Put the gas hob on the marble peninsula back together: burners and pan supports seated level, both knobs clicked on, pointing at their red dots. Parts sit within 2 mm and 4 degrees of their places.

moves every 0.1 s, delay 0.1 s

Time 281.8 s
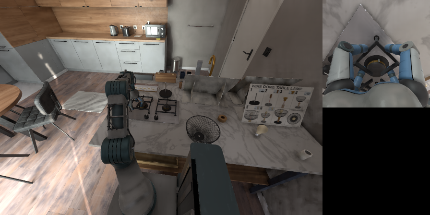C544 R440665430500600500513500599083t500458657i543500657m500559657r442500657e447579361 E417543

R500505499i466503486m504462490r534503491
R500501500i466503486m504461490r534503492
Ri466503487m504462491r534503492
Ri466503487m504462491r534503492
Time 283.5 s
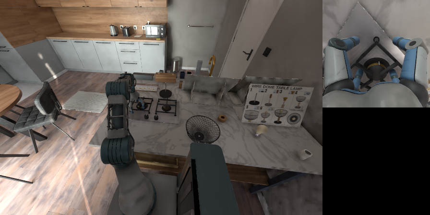C544 R440667430500600500513500599124t500430657i569500658m500573658r428500658e446580361 E417543

hold
hold
R502494501
R503486502m500499500
R502472502
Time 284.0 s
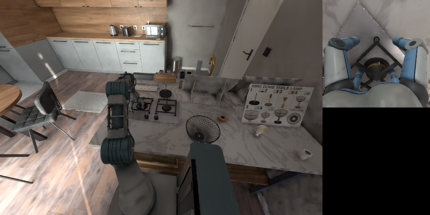C544 R440666430500600500513500599121t500430657i569500658m500570658r430500658e446580361 E417543

R500459501
R499447499
R499441496
R497445487
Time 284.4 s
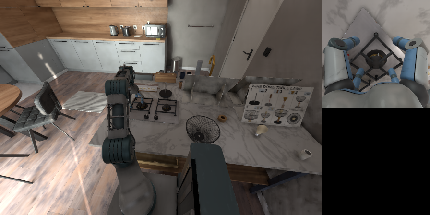C544 R440646430500600501513499599120t500430657i569500658m500570658r430500658e448574358 E417543

R492455476
R486469462
R481481450
R479491441
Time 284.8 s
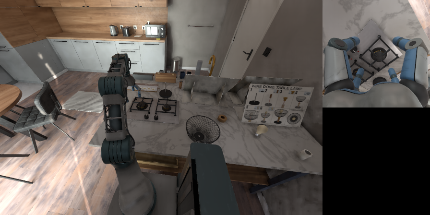C544 R436629418500600501513499599120t500430657i569500658m500570658r430500658e444563343 E417543

R478497437
R478500437
R477500437
R477500437
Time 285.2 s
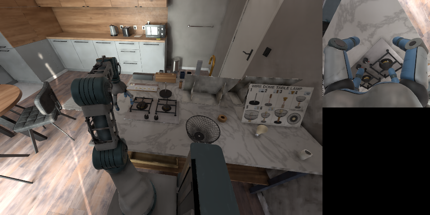C544 R428627395500600501513499599120t500430657i569500658m500570658r430500658e441555323 E417543

R478500436
R478501436
R478501437
R478500437
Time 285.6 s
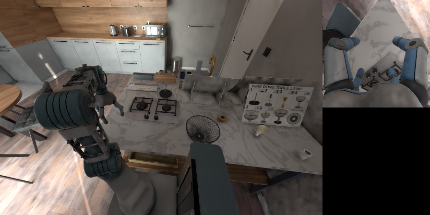C544 R417627364500600501513499599120t500430657i569500658m500570658r430500658e439552292 E417543

R478500438
R480500443
R482501450
R486501460
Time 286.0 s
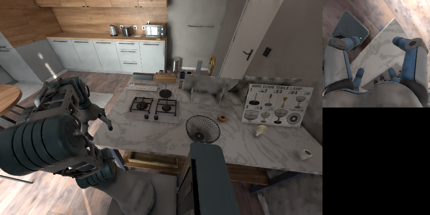C544 R409627342500600501513499599120t500430657i569500658m500570658r430500658e441553277 E417543

R489500469
R492500479
R495500487
hold
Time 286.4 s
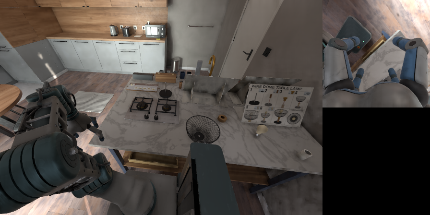C544 R404627327500600501513499599120t500430657i569500658m500570658r430500658e444555267 E417543

R500500499
hold
hold
hold
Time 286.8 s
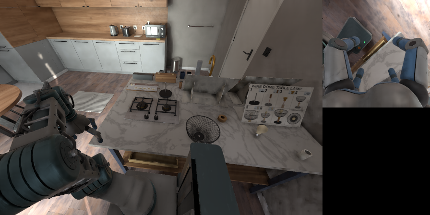C544 R404627326500600500513500599120t500430657i569500658m500570658r430500658e444555266 E417543

R500500500
hold
hold
hold
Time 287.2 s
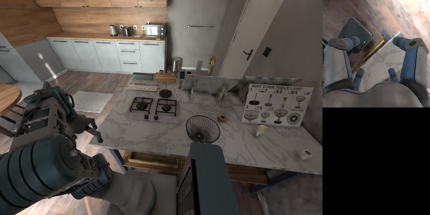C544 R404627326500600500513500599120t500430657i569500658m500570658r430500658e444555266 E417543

hold
hold
hold
hold
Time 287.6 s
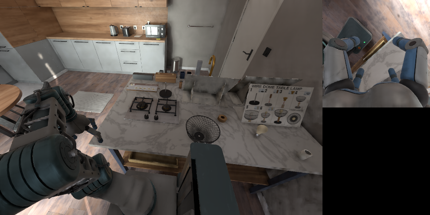C544 R404627326500600500513500599120t500430657i569500658m500570658r430500658e444555266 E417543

done
